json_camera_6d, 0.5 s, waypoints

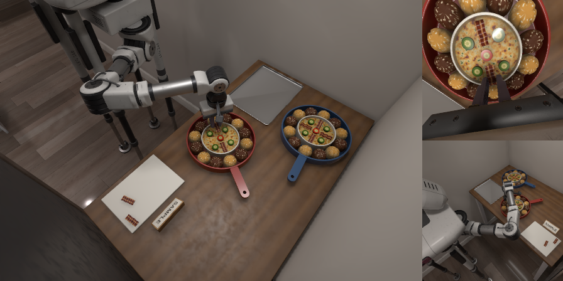R 19 -66 946, 0 55 84, -95 27 -17, 18. Camera 830, 0 -54 -84
{"arm": {"position": [0.019, -0.066, 0.946], "rotation": [0.320, 0.792, -0.520, -0.947, 0.269, -0.173], "gripper": 0.018}}

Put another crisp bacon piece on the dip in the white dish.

{"arm": {"position": [0.020, -0.056, 0.962], "rotation": [0.319, 0.790, -0.523, -0.948, 0.269, -0.171], "gripper": 0.018}}
